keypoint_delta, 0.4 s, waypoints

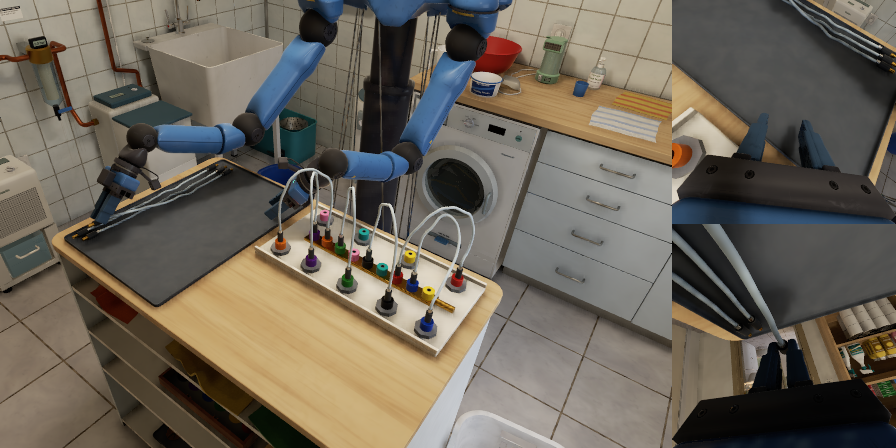R -552 741 987, -41 69 -60, 76 -10 -64, 13. L -133 768 1092, -70 71 8, 12 0 99, 44. Base. Camera 820, 3 60 80, 100 -5 0

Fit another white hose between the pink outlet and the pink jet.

R543413505532489465501474480 L500499499 B500500500
